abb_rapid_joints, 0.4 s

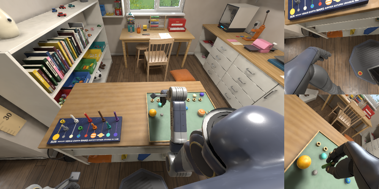R joints 11 9 15 117 -1 -89 -3, 424 -349 171, -1 0 -100, 92 -40 -1, 4, tips 15 38 125, 24 58 126, 6 55 126, -10 41 61, -21 40 55. L joints 10 -25 0 140 0 -110 0, 187 214 136, -52 -9 -85, -84 -14 53, 96, tips 15 12 123, 21 -106 124, 4 -106 125, -13 -107 122, -28 -104 102. Torso joints 650. Base. Head -26 48. Camera 102 -35 729, 60 -30 -74, -45 -90 0
T_ROB_R: MoveAbsJ [10.7,9.0,14.9,116.6,-1.1,-88.8,-2.8], vmax, fine, tool0;
T_ROB_R: g_MoveTo 3.7;
T_ROB_R: Set_thumb [15.2,37.6,124.9];
T_ROB_R: Set_index [23.8,57.5,125.6];
T_ROB_R: Set_middle [5.9,54.9,125.7];
T_ROB_R: Set_ring [-9.8,41.3,60.9];
T_ROB_R: Set_little [-21.0,39.7,55.5];
T_ROB_L: MoveAbsJ [10.1,-25.1,0.2,140.0,0.3,-109.9,-0.3], vmax, fine, tool0;
T_ROB_L: g_MoveTo 96.0;
T_ROB_L: Set_thumb [15.0,12.0,123.1];
T_ROB_L: Set_index [21.1,-105.7,124.2];
T_ROB_L: Set_middle [4.0,-106.2,125.3];
T_ROB_L: Set_ring [-12.5,-106.9,121.5];
T_ROB_L: Set_little [-28.1,-104.4,102.2];
Set_torso [649.7];
Set_base [0.0,0.0,0.0];
Set_head [-26.4,48.0];

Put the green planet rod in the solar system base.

T_ROB_R: MoveAbsJ [0.9,8.4,6.6,118.6,-4.1,-91.0,4.2], vmax, fine, tool0;
T_ROB_R: g_MoveTo 0.0;
T_ROB_R: Set_thumb [15.3,43.1,123.2];
T_ROB_R: Set_index [23.1,54.7,124.5];
T_ROB_R: Set_middle [5.8,52.9,124.7];
T_ROB_R: Set_ring [-9.9,41.6,60.8];
T_ROB_R: Set_little [-21.3,39.9,56.2];
Set_head [-26.4,47.9];
